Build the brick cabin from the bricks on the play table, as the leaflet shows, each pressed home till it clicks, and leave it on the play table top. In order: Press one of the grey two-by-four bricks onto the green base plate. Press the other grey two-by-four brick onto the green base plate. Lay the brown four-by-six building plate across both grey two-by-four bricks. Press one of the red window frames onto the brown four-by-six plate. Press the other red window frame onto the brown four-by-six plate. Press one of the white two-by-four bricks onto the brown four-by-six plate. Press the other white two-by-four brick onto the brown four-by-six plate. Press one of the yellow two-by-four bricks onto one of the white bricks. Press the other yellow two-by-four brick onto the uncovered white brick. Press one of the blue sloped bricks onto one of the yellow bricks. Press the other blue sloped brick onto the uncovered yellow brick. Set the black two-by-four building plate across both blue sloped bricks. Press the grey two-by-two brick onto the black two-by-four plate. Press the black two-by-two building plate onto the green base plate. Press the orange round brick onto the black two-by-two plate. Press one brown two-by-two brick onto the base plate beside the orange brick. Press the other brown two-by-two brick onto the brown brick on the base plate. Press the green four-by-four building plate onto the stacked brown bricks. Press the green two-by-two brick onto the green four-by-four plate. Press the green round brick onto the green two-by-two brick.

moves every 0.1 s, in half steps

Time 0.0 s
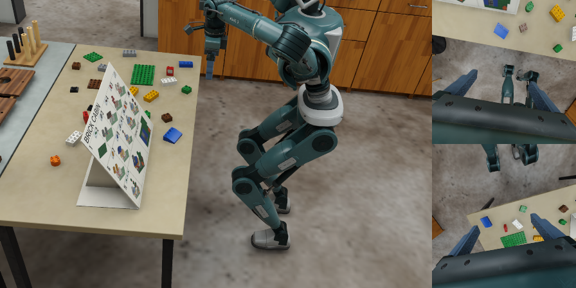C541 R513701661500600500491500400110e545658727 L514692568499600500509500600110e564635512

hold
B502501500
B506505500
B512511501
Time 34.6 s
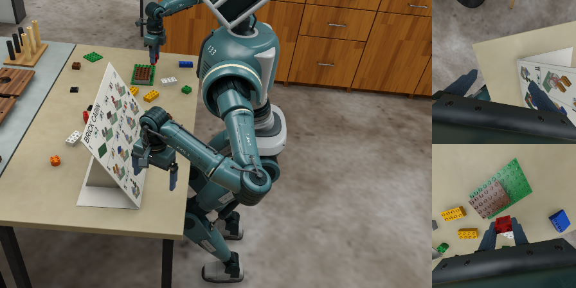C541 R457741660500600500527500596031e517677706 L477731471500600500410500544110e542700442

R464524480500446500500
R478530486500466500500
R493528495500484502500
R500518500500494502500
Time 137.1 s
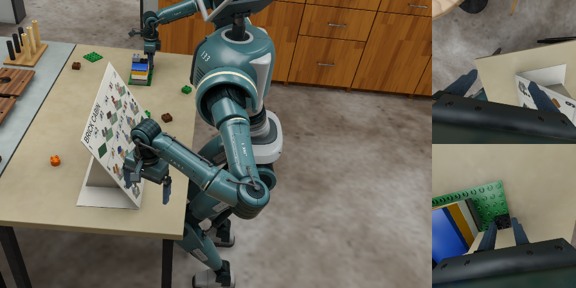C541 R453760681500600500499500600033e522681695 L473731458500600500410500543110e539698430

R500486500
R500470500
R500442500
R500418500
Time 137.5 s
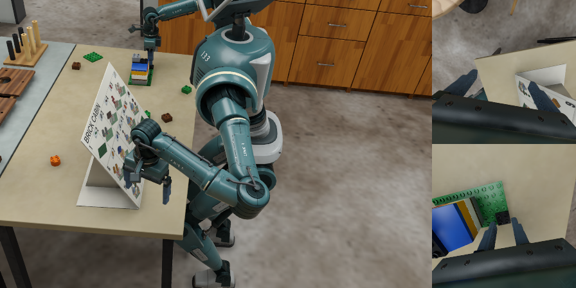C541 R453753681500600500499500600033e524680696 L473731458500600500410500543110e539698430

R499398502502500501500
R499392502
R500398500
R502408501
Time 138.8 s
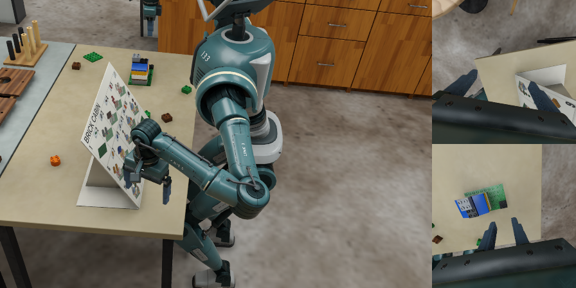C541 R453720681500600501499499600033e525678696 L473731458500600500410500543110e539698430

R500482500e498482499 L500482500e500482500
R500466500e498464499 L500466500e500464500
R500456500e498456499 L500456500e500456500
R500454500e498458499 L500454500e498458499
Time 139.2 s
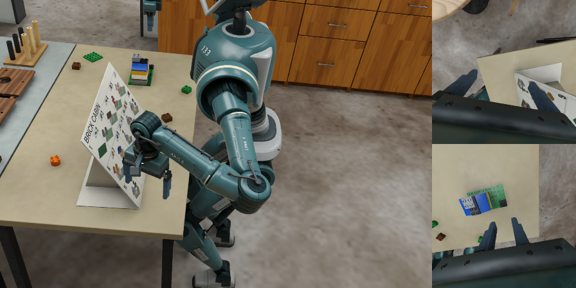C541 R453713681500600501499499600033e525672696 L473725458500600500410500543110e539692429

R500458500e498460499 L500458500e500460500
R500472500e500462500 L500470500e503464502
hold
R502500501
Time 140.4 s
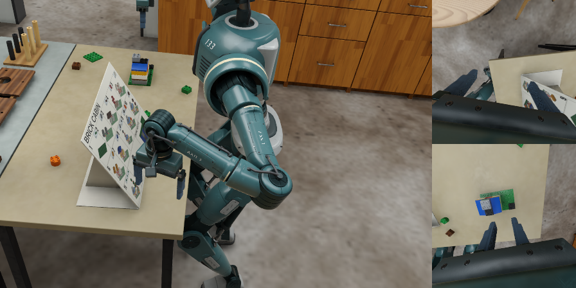C541 R444707668500600500490500599033e517665691 L485718448500600499406501534110e550685426

B490521563
B489522566
B489521565
B491519558
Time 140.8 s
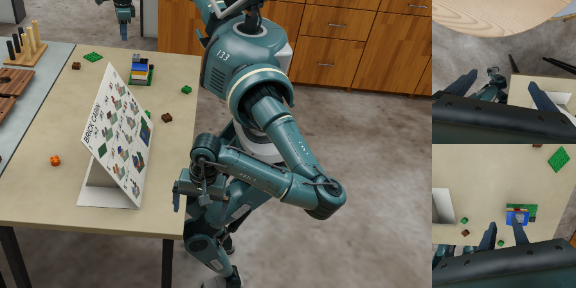C541 R429706637500600501470499595033e496665674 L513718430500600500401500515110e581685422

B493515547
B495511532
B497505516
B500503510
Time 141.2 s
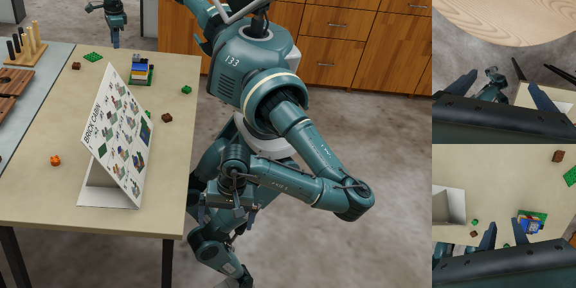C541 R425706624500600501462499593033e487665664 L526718424500600500400500507110e598685422

B502505518
B503510535
B504515550
R501498497 B504519561
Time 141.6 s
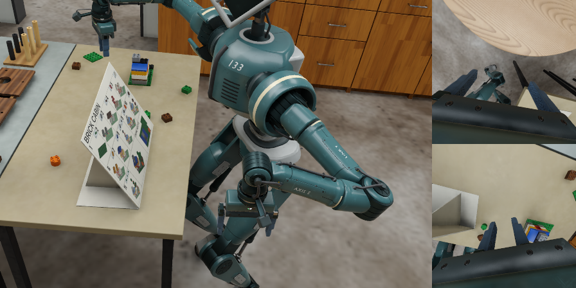C541 R416707603500600500452500587033e476665653 L541718417500600500400500495110e609685423

B504521566
B504521566
B504519562
B504516553
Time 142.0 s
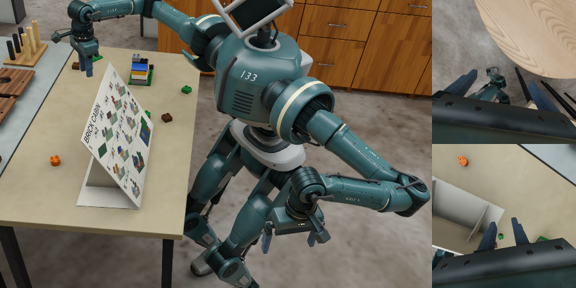C541 R409706567500600501435499576033e457665628 L567718408500600500403500476110e634685428

B503512540
B501507523
R499500503500500500500
hold
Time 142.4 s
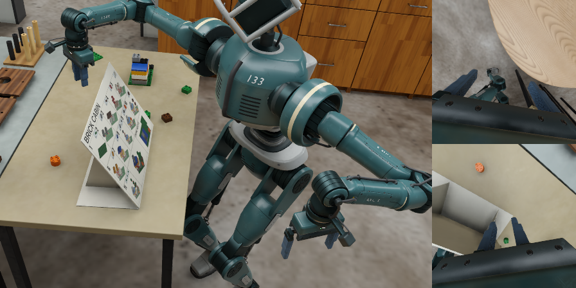C541 R408706556500600501431499572033e451665616 L576718407500600500405500470110e643685432

hold
hold
hold
hold
R500484500
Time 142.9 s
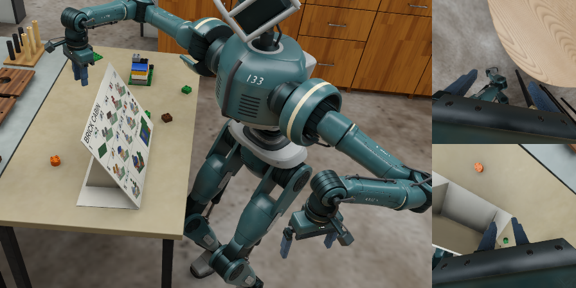C541 R408706557500600501431499573033e451665617 L575718407500600500405500470110e643685431

R499464498500500500503
R496434493500502500500
R494410485500504500503
R486400467500506500500
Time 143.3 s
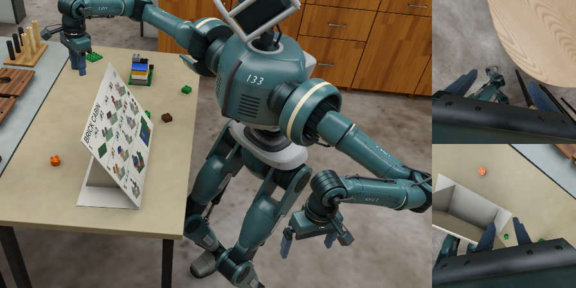C541 R407693555499600500432499574038e448662613 L575718407500600500405500470110e643685431

R476404447500508500505
R464428421500510500500
R457458402500512500504e456454407
R452488393500512500500e463460403
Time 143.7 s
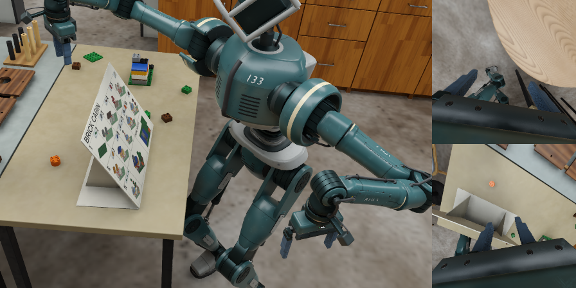C541 R400677539500600500438500578047e438653596 L575718407500600500405500470110e643685431

R451506389500512500500
R454530401500510500500
R464546419500508500500
R477548450
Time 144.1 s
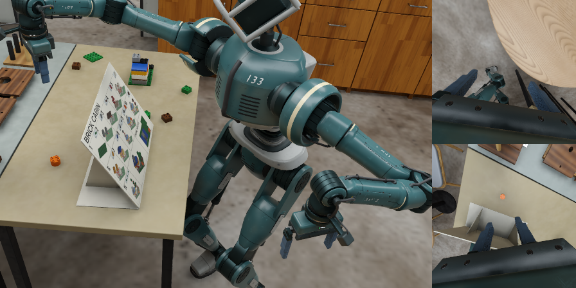C541 R391681518501600501444500583047e433650575 L575718407500600500405500470110e643685431

R490540480499502502503
R495522497
R498508501
hold
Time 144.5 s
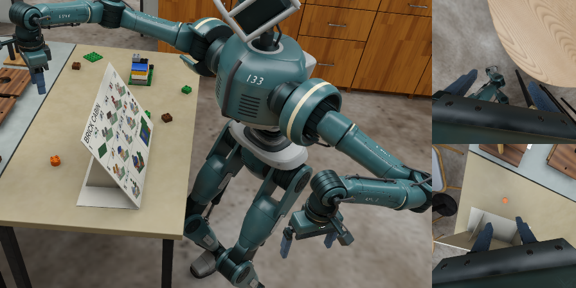C541 R389687515500600500445500583050e432651574 L575718407500600500405500470110e643685431

hold
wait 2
Re502490501
Re505478503
Re507472502
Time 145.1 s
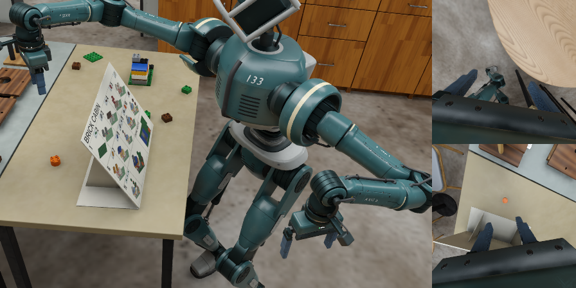C541 R389687515500600500445500583050e433649574 L575718407500600500405500470110e643685431

Re509468503
Re509468502
R500500500e510466499
Re510468497
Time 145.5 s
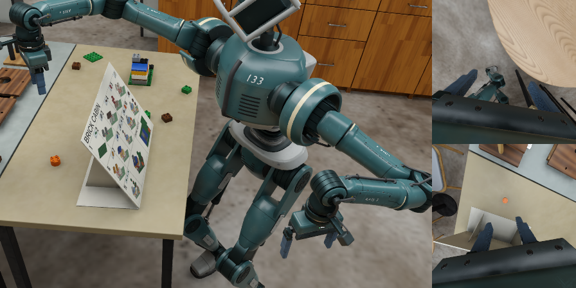C541 R389687515500600500445500583050e435642574 L575718407500600500405500470110e643685431

Re512468497
R501502502e511470495
Re509476495
hold
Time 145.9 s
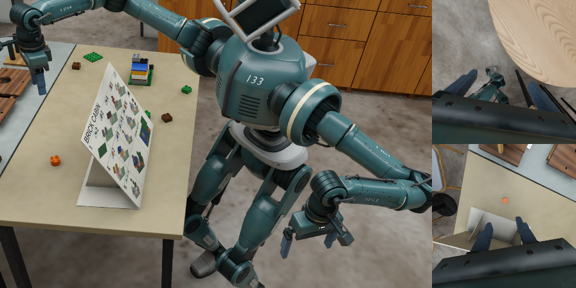C541 R389687515499600500445500583050e437636574 L576718407500600500405500470110e643685431

hold
R500498500
R500486500e498504499
R500472500e498504499
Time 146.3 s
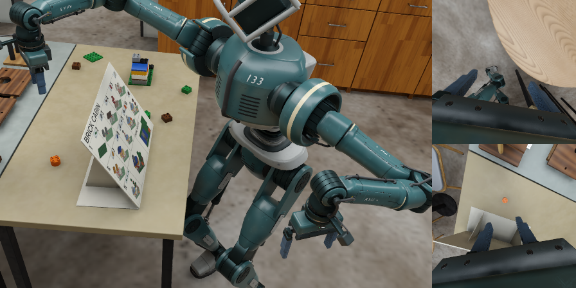C541 R389686515499600500445500583050e437636573 L575718407500600500405500470110e643685431

R500474500e499500496
R500488500e499500496
R500518500
R500552500
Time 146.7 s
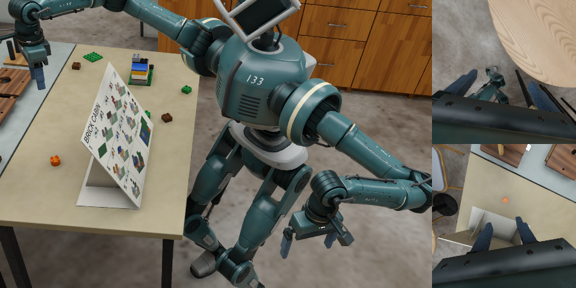C541 R389684515499600500445500583050e437637573 L576718407500600500405500470110e643685431

R500584500
R500604500
R502614501
R502616501499498498500
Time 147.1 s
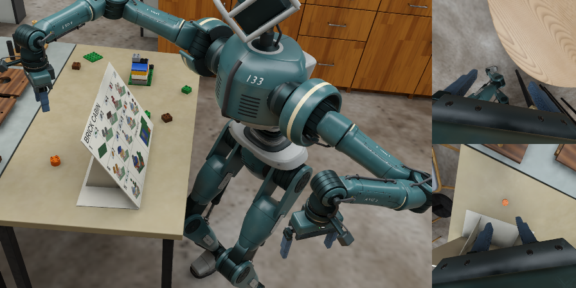C541 R389705515499600500445500583050e434645576 L575718407500600500405500470110e643685431

R502618499
R500618500
R500616500
R500614500
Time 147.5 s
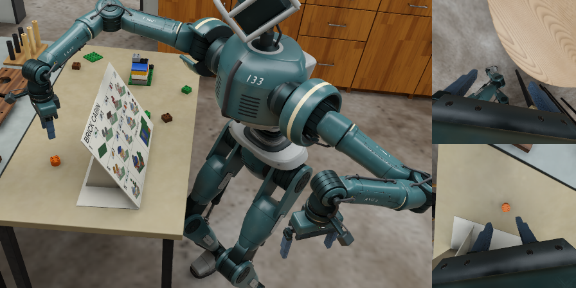C541 R389731515500600500444500583050e431655573 L575718407500600500405500470110e643685431

R500608500
R502596499
R502570499
R500542500
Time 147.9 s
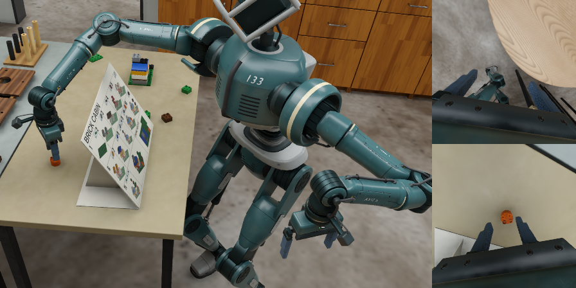C541 R390752516500600500444500583050e430664569 L575718407500600500405500470110e643685431

R500518500
hold
hold
hold
hold
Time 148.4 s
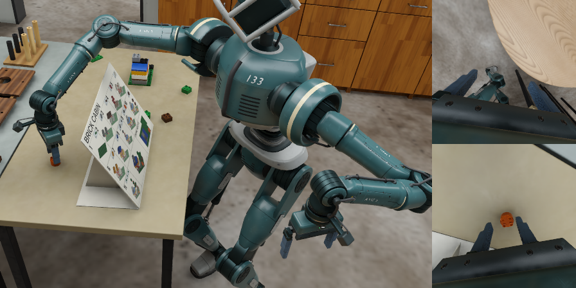C541 R390754516500600500444500583050e430666569 L575718407500600500405500470110e643685431

R499504504500502500497
R501510510500502500492
R501518510
R500524508
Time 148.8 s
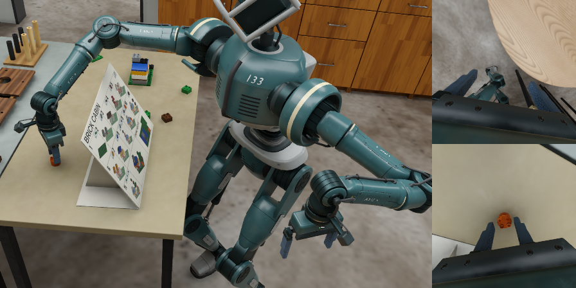C541 R390757517500600500445500583042e430666570 L575718407500600500405500470110e643685431

R501524504
R500518500498500501496
R500510500
R500506500500500500486
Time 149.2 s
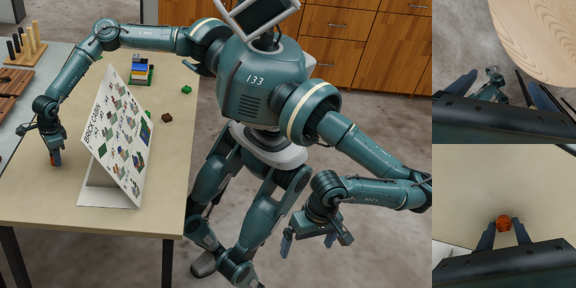C541 R390760518500600500445500583034e430669569 L575718407500600500405500470110e643685431

hold
R500504500
R500504500
hold
R500504500500500500490
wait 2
B497497498
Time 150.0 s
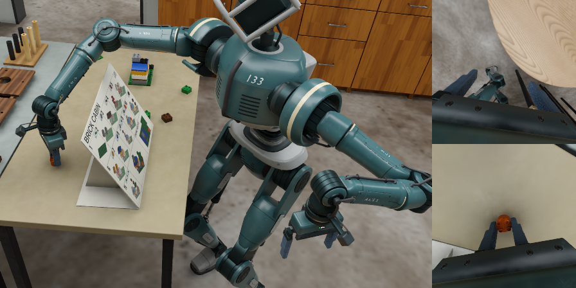C541 R390761518500600500445500583030e430669569 L575718407500600500405500470110e643685431

B493491495
B489485492
B484479490
B480475488
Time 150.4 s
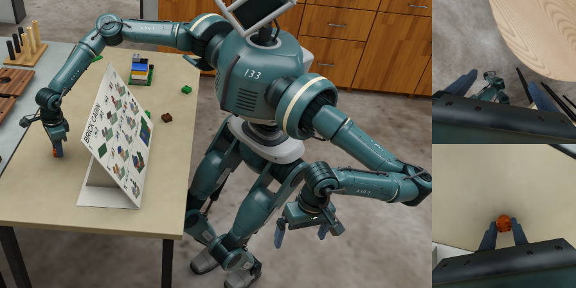C541 R389761531500600500447500585030e431669579 L572718416500600500404500472110e640685437

B477471485
B475468483
B473466483
B472465483
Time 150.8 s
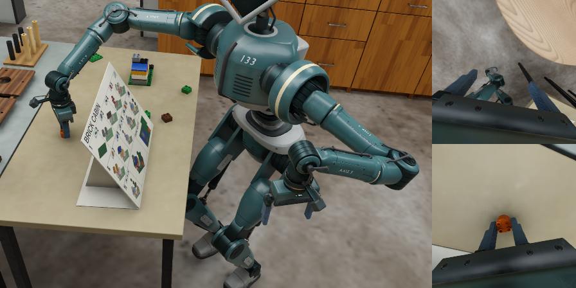C541 R389761558500600500451500587030e433669603 L566718433500600500403500477110e635685450

B473466483
B475468483
B476470484
B479474486
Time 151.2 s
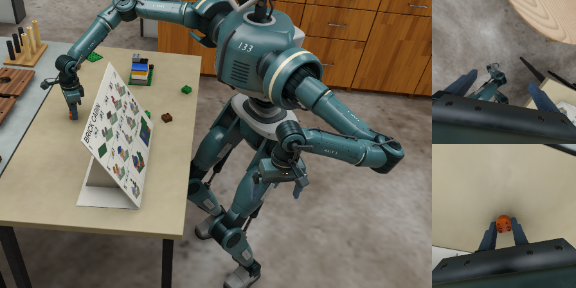C541 R390761584500600500456500590030e436669627 L560718451501600500402500482110e631685465

B483478489
B487483492
B492489495
B496495497
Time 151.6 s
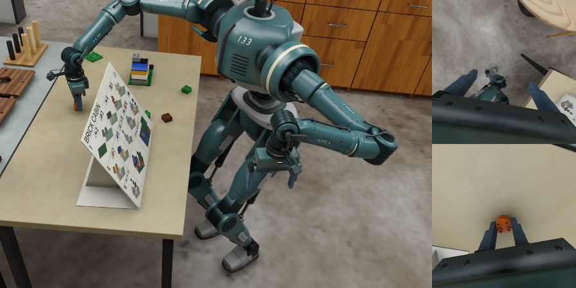C541 R391761596500600500458500591030e438669640 L558718459500600500401500485110e628685472

B498497498
B497494497
B494488495
B491482492
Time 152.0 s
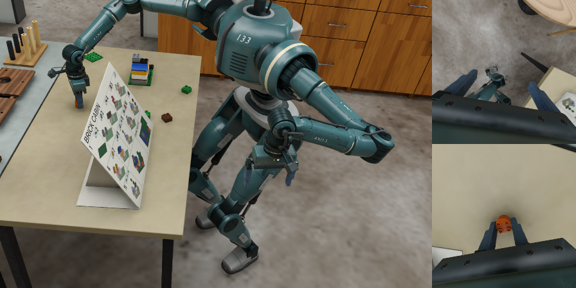C541 R391761601500600500459500591030e439669644 L556718463500600500401500486110e627685475

B489477489
B487472487
B485469486
B483467485
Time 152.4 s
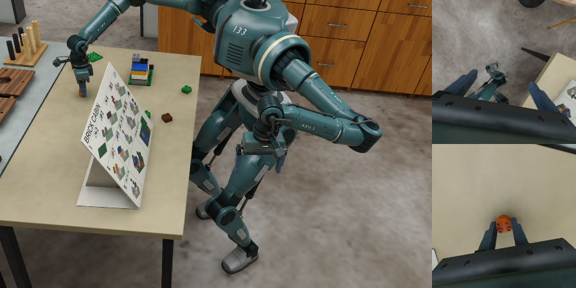C541 R390761622500600500463500593030e440669662 L550718477500600500401500490110e622685485

B482466485
B482465485
B482464484
B483466484
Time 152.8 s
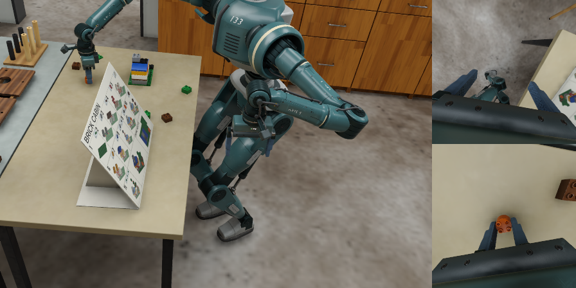C541 R391761647500600500467500594030e443669684 L544718495500600500400500495110e616685499

B484468485
B486471487
B488475489
B490479490
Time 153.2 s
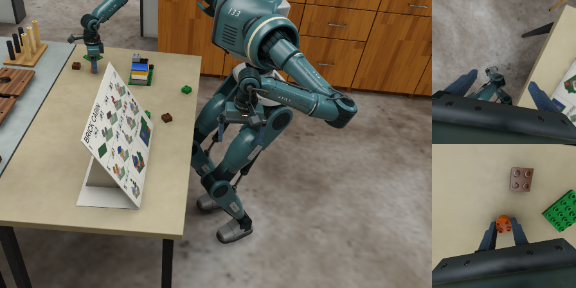C541 R392761667500600500471500596030e445669703 L539718509500600500400500498110e611685511

B492484492
B494490495
B497495498
hold
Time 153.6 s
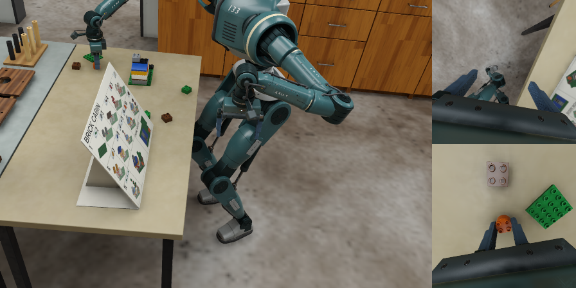C541 R393761674500600500472500596030e447669711 L538718513500600500400500500110e609685516

hold
hold
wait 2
R500502500 L500502500
R500514500e500514500 L500514500e500514500
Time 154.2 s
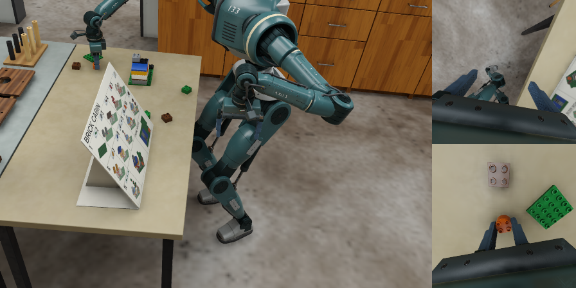C541 R393761674500600500472500596030e447669711 L538718513500600500400500500110e609685516

R500530500e500530500 L500530500e500530500
R500552500e499544498 L498542501e500540500
R501574502e499554496 L496546501e500544500
R501590502e498562494 L493544500e500546500
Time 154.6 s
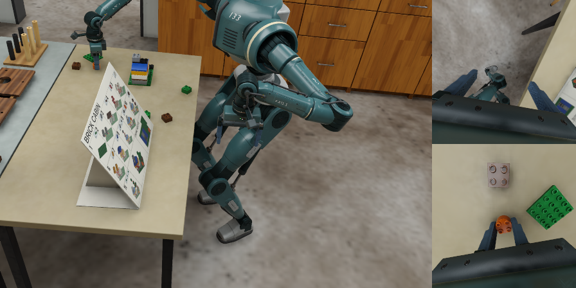C541 R393761673498600500473500596031e447674712 L539727513500600500400500500110e610693516

R493510500501500497500e501504502 L488484501e494504494
Re498484497 Le498472497
hold
L507504500
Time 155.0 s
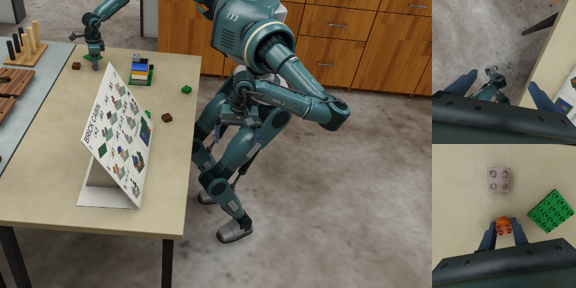C541 R392763673499600500472500596031e447673711 L538725513500600500400500500110e609692516

hold
E505500
E526500
E556500
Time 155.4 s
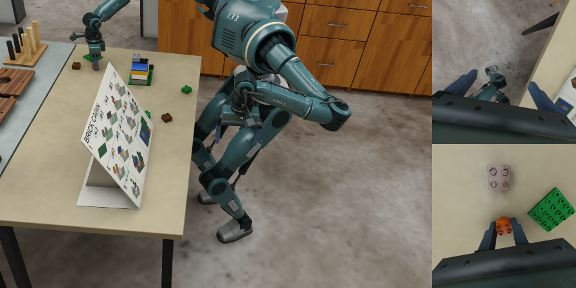C541 R392763673499600500473500596031e447673711 L538725513500600500400500500110e609692516

E582500
E589500
E574500
hold
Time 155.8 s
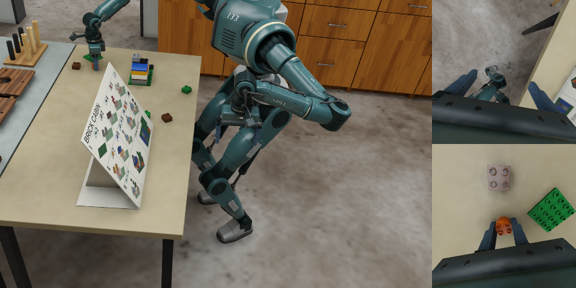C541 R392763673499600500473500596031e447673711 L538725513500600500400500500110e609692516

hold
hold
hold
hold
hold
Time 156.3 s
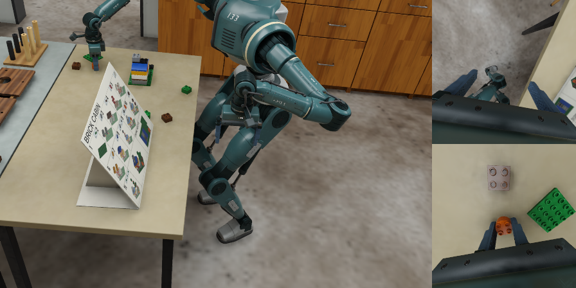C541 R392763673499600500473500596031e447673711 L538725513500600500400500500110e609692516

hold
R502484502
R508466503500502500500
R535446505500506500500
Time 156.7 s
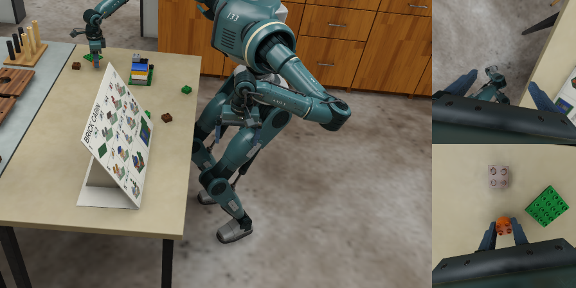C541 R394758674499600500474500597031e448671713 L538725513500600500400500500110e609692516

R566436509500510500500e536474568
R595448513500512500500
R617466516500516498500
R628482516500516498500
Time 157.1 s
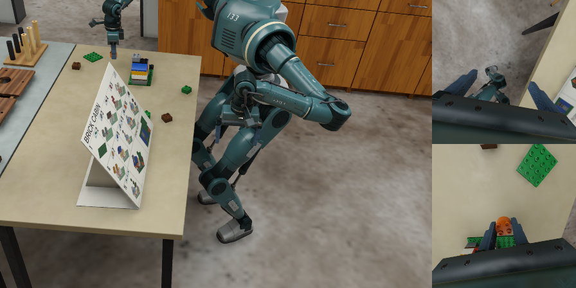C541 R416748676499600500484500599031e458667730 L538725513500600500400500500110e609692516

R628488516500516498500
R628490518500516498500
R626494519500516498500
R611510515500514498500
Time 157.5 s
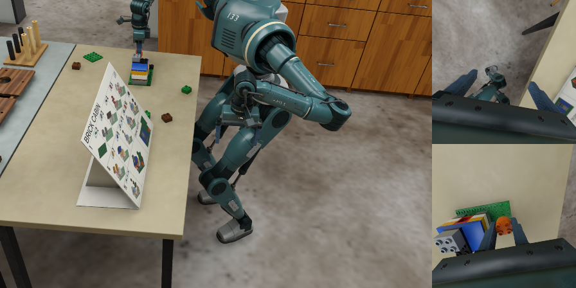C541 R443746680498600500495500600031e473671744 L538725513500600500400500500110e609692516

R590528511500510498500
R553538507
R521536503500502498500
R504522501
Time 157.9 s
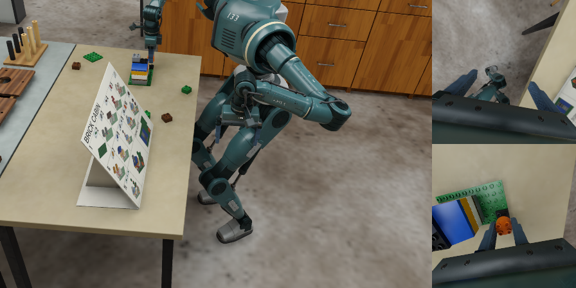C541 R452753681499600500499500600031e478674748 L538725513500600500400500500110e609692516

R500508500
hold
hold
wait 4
R496504499500504500500
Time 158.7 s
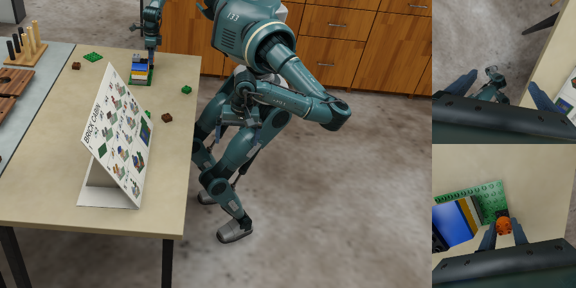C541 R452754681499600500499500600031e478674748 L538725513500600500400500500110e609692516

R492508497500506500500
R495516497
R500522498
R500520500
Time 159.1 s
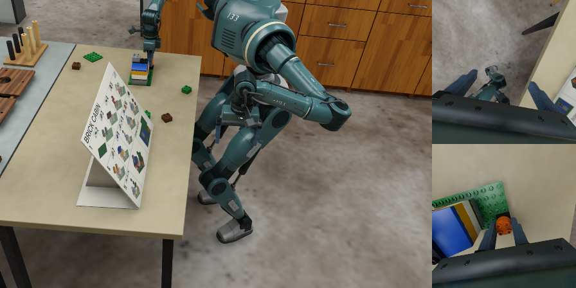C541 R451758681499600500502500600031e475674746 L538725513500600500400500500110e609692516

R500516500
R500516500
R500518500500500498500
R500520500
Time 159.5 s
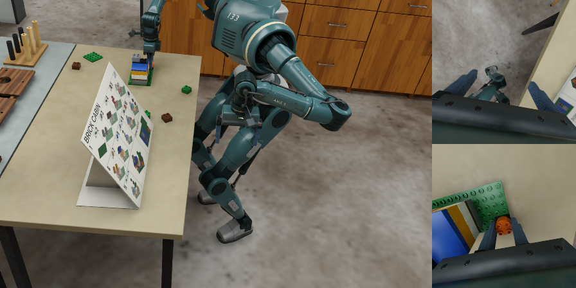C541 R451760681500600500502500600031e474674745 L538725513500600500400500500110e609692516

R500522500
hold
R500524500
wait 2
R500512500
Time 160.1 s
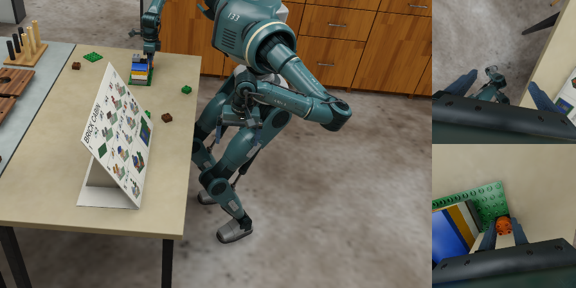C541 R451760681500600501502499600031e474674745 L538725513500600500400500500110e610692516

R500502500498500500510
R500500500498500500508
hold
hold
